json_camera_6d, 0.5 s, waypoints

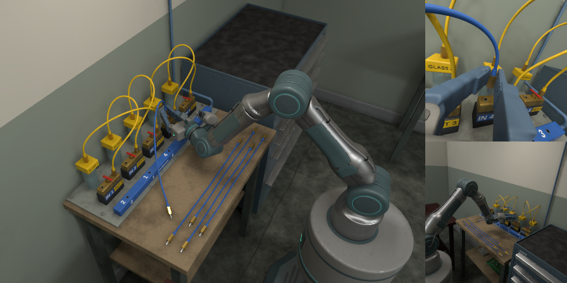R -174 -119 1417, -65 -54 53, 76 -44 48, 12. Base. Camera 1051, 3 -71 -70
{"arm": {"position": [-0.174, -0.119, 1.417], "rotation": [0.027, -0.713, -0.701, 0.755, -0.445, 0.481], "gripper": 0.012}, "base": [0.000, 0.000, 0.000]}

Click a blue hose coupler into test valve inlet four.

{"arm": {"position": [-0.175, -0.099, 1.436], "rotation": [0.023, -0.714, -0.699, 0.755, -0.446, 0.481], "gripper": 0.006}, "base": [0.000, 0.000, 0.000]}
